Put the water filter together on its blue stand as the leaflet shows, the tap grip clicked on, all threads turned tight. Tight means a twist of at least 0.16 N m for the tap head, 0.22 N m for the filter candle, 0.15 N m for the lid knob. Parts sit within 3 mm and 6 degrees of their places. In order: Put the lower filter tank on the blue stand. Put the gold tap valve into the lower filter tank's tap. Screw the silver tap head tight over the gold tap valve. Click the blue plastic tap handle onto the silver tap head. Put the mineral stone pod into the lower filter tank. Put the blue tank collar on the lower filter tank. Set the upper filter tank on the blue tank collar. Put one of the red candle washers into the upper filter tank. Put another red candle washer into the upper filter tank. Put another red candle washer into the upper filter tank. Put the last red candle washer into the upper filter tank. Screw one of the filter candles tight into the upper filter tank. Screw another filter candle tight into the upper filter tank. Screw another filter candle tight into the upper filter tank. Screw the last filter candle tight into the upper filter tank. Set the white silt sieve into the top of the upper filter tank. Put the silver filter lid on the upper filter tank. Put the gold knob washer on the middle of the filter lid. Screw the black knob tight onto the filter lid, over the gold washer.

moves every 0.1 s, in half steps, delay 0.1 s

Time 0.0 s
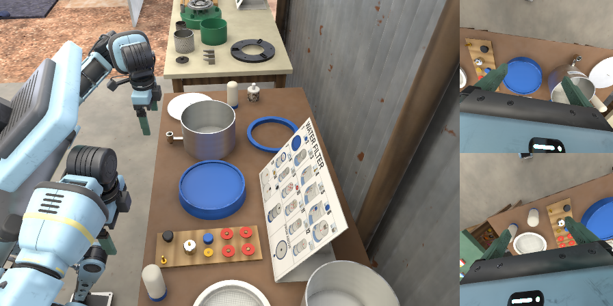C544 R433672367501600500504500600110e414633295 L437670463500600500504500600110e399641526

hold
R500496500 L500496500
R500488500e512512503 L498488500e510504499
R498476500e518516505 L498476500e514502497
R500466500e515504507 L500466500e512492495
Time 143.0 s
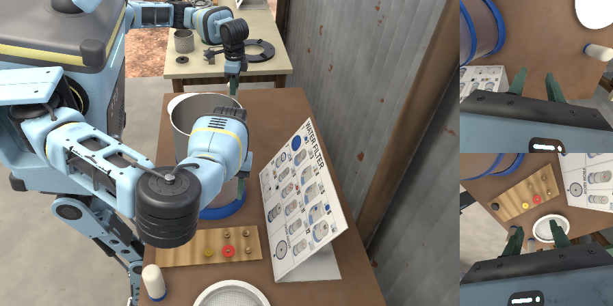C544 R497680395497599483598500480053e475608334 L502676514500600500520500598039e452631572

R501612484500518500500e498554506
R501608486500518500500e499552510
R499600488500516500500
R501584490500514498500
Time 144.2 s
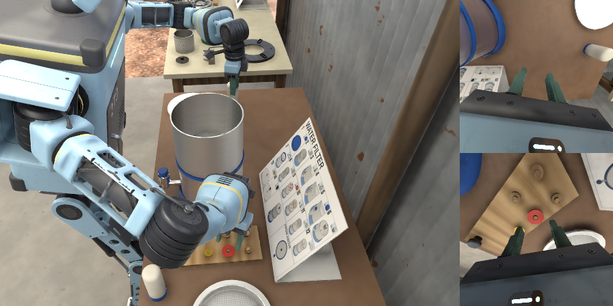C544 R497725389493599485590500457053e474631338 L502676514500600500520500598039e452631572

hold
R500516500
R500532500
R500540500
R502536500
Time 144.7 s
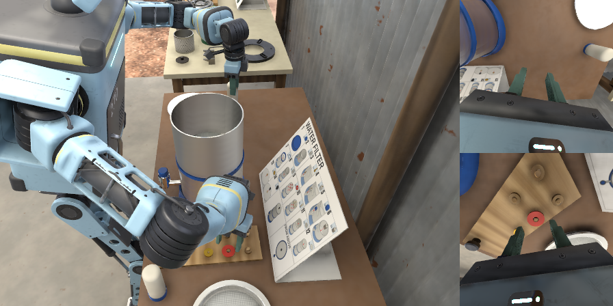C544 R497729389493599485590500457053e474632339 L502676514500600500520500598039e452631572

R500530500
R500522502
R500512500
hold
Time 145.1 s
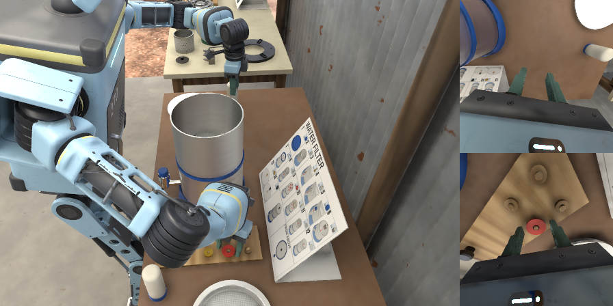C544 R497735389493599484591500458053e474636342 L502676514500600500520500598039e452631572

R500500500
R500500500500500500496
hold
R500500500500500500496
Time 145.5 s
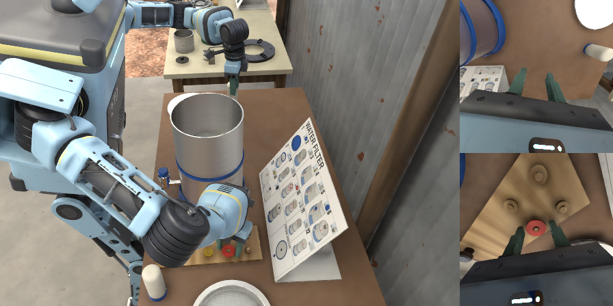C544 R497736389493599484591500458049e474637342 L502676514500600500520500598039e452631572

hold
R500500500500500500496
hold
R500500500500500500496
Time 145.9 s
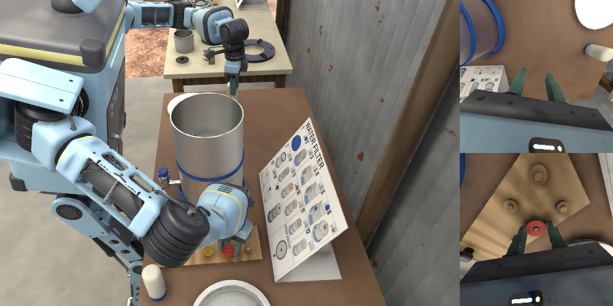C544 R497736389493599484591500458041e474637342 L502676514500600500520500598039e452631572

hold
R500500500500500500496
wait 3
R500474502e504480494
R498444504500504500500e505464486
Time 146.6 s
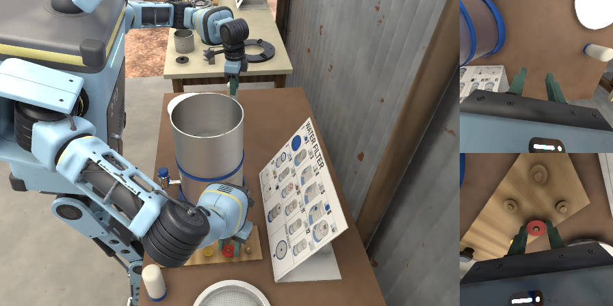C544 R497736389493599484591500458038e474637342 L502676514500600500520500598039e452631572

R497414508500508500500
R493398515500512502500
R494386523500516502500
R490386525498520502500
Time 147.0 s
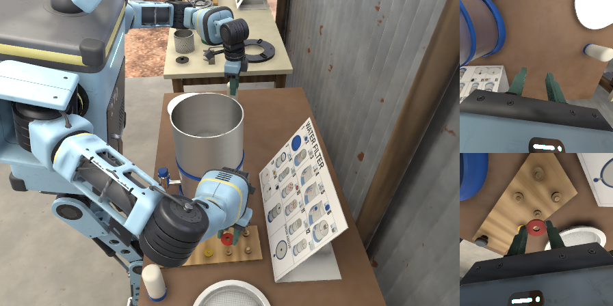C544 R497718391493599485588500453038e474627337 L502676514500600500520500598039e452631572

R490384527498520502500
R490384527500520502500e508446495
R490384527500520500500e508444499
R490384527498522500500e508448503
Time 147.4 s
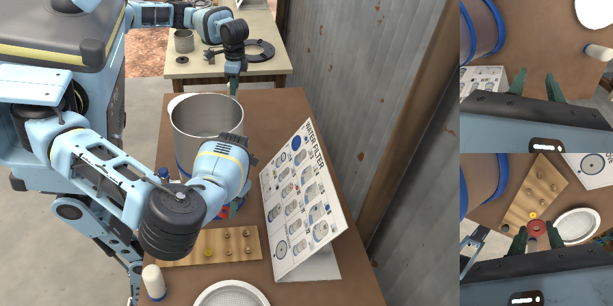C544 R494693397490599487580500440038e475616335 L502676514500600500520500598039e452631572

R490384527498522502500e509448507
R490388529500522502500e509448509
R490388531500524500500e509448513
R488392535500526500500e511448519
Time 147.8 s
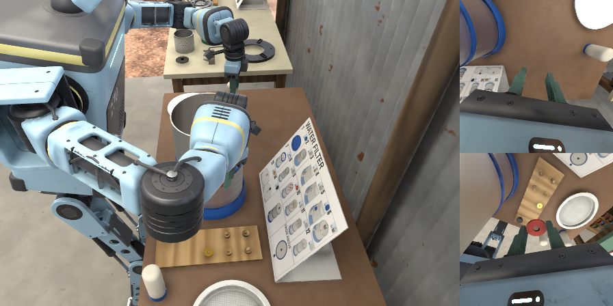C544 R492667403488599488569500428038e477605336 L502676514500600500520500598039e452631572

R483404545500532502500e514450529
R480424556500540502500
R477454566500550500500
R473486574498558500500
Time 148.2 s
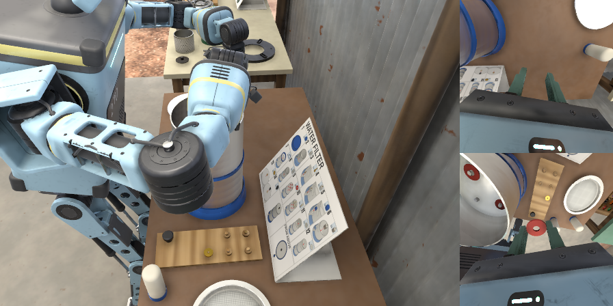C544 R488646413486599492549500413038e479594342 L502676514501600500520500598039e452631572

R472498580500560500500
R474500580500560500500
R473500578500560500500
R471500578500560500500e516480555
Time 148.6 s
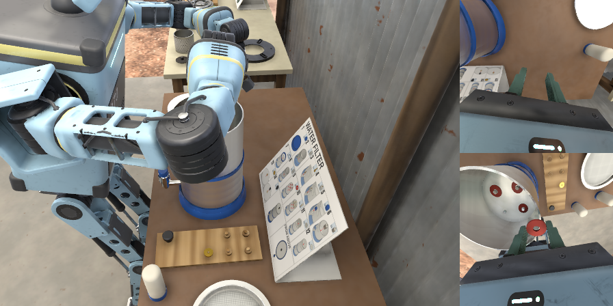C544 R483644428484599497513500401038e485591354 L502676514500600500520500598039e452631572

R471500578502560500500e512478557
R474502580500562500500
R474504580500560502500
R475514574500556502500
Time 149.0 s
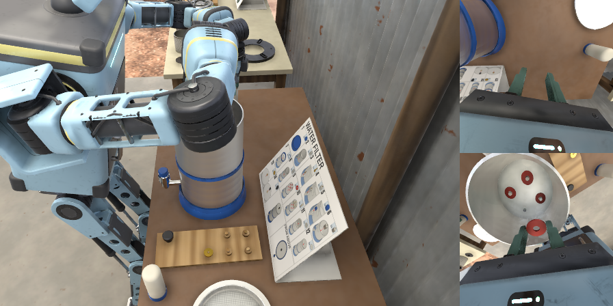C544 R477645445485599505468500405038e488587367 L502676514500600500520500598039e452631572

R482548553500542500500
R490584533502526500500
R495598514502514500500
R498590502
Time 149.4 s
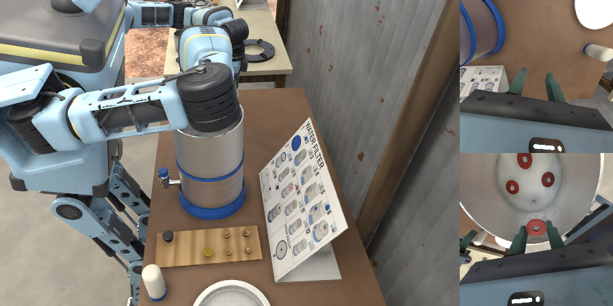C544 R472655460487599511435500424038e490589378 L502676514500600500520500598039e452631572

R500574500
R500562500
R500544500
R500530498
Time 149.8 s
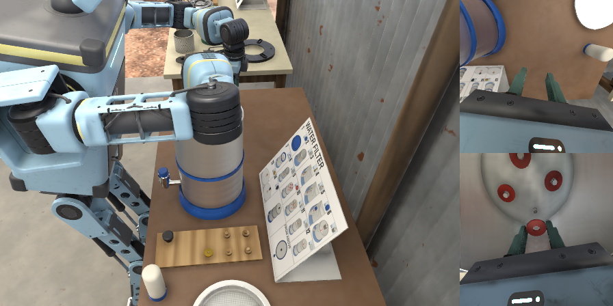C544 R472672460488599511434500425038e492599381 L502676514500600500520500598039e452631572

R500516498
hold
hold
hold
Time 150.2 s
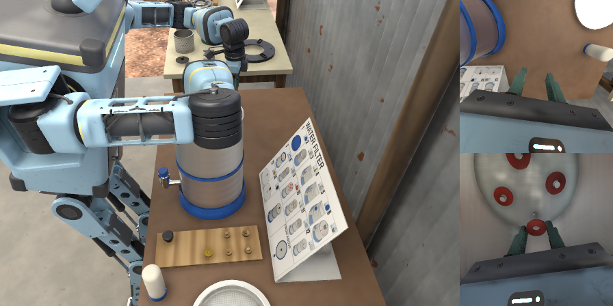C544 R472676460488599511434500425038e492601381 L502676514500600500520500598039e452631572

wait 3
R500516502
R500532502e501512508
R500538502
R502536502
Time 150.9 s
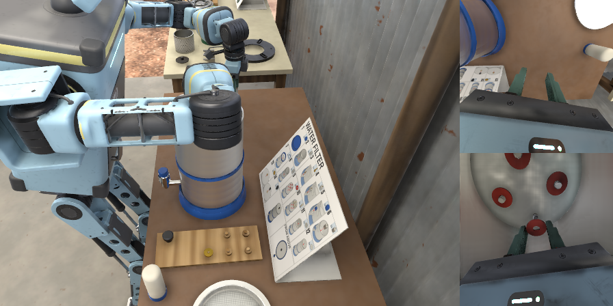C544 R472680460488599511434500425038e492603382 L502676514500600500520500598039e452631572

R500532500
R500524500
R500522500
R500522500
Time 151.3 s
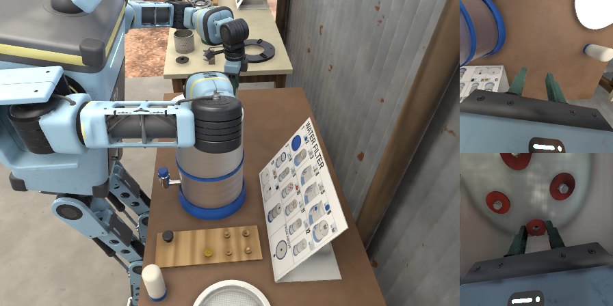C544 R473687460488599511434500425038e492607383 L502676514500600500520500598039e452631572

R500516500
R500510500
hold
hold
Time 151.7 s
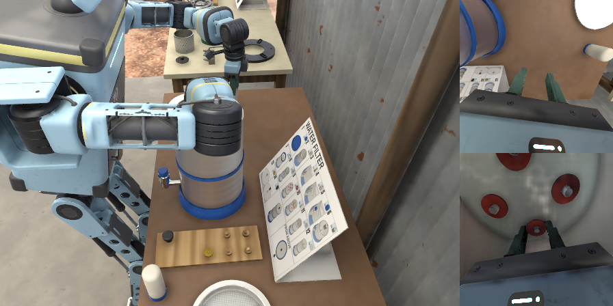C544 R473690460488599511434500425038e492609383 L502676514500600500520500598039e452631572

hold
R500500500500500500512
hold
hold
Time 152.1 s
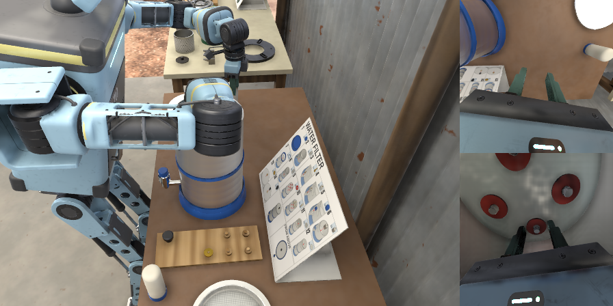C544 R473690460488599511434500425050e492609383 L502676514500600500520500598039e452631572

hold
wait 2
R500476500 L499504512500512500529
R500448500 L500508524500528500500
R500418500 L499512538500544502500
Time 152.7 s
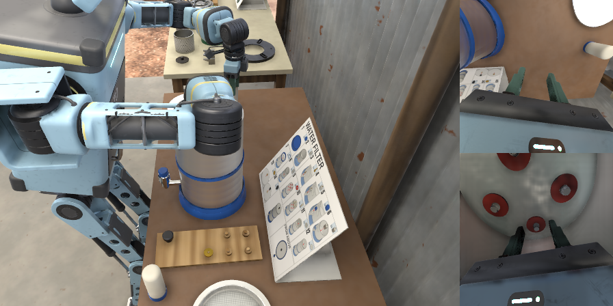C544 R473687460488599511434500425050e492608383 L502677516500600500527500596052e451631573

R500398500 L497518548500554502500
R502386500e493430488 L498520552498560500500
R500384500500498500500 L498520556500564500500
R500384500498494500500 L498518556500566500500
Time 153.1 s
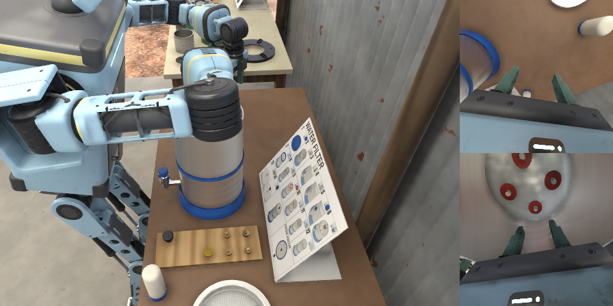C544 R473664460488599511434501425050e491595380 L502680526500600500563500577068e445629578

R500390500498484500500 L498518556500566500500
R502418500498462496500 L498518556500566500500
R502448498495440492500 L500520556500566500500
R502468498495430490500 L500520554500566500500
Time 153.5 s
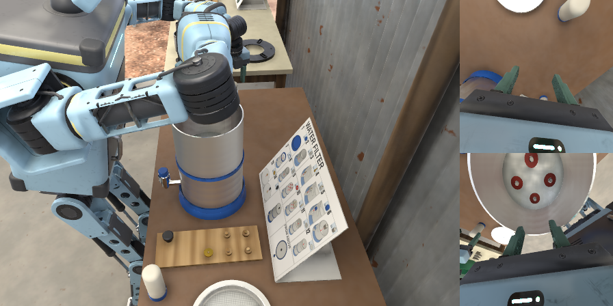C544 R472643460488599507451501413050e489584379 L501685538500600500593500538068e438627582

R502474498497426490500 L498520556500566500500
R502476498499426490500 L498518556500566500500
R504478498499428490500 L498518556500564500500
R504478500501430490500 L498518556500566500500e483486511
